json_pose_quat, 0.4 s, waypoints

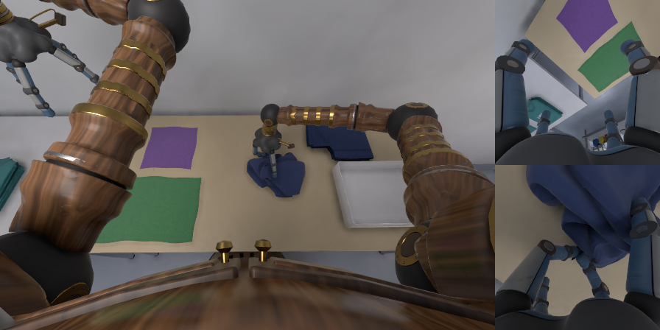R 610 -107 849, 0 0 -100, -29 96 0, 0, tips 0 -11 173, 122 0 175, 0 9 172, -116 0 177. L 626 548 1275, 0 0 -100, 0 -100 0, 195, tips 0 110 179, 110 0 179, 0 -110 179, -110 0 179. Base. Camera 103 -2 1704, 46 -1 -89, -3 -100 0
{"right": {"position": [0.610, -0.107, 0.849], "rotation": [0.002, 0.148, -0.989, 0.000], "gripper": 0.000, "thumb": [0.000, -0.011, 0.173], "index": [0.122, 0.000, 0.175], "middle": [0.000, 0.009, 0.172], "ring": [-0.116, 0.000, 0.177]}, "left": {"position": [0.626, 0.548, 1.275], "rotation": [0.000, 1.000, 0.000, -0.001], "gripper": 0.195, "thumb": [0.000, 0.110, 0.179], "index": [0.110, 0.000, 0.179], "middle": [0.000, -0.110, 0.179], "ring": [-0.110, 0.000, 0.179]}, "base": [0.000, 0.000, 0.000]}

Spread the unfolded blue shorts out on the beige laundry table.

{"right": {"position": [0.625, -0.103, 0.877], "rotation": [0.001, 0.148, -0.989, -0.001], "thumb": [0.000, 0.007, 0.161], "index": [0.122, 0.000, 0.174], "middle": [0.000, -0.017, 0.152]}}
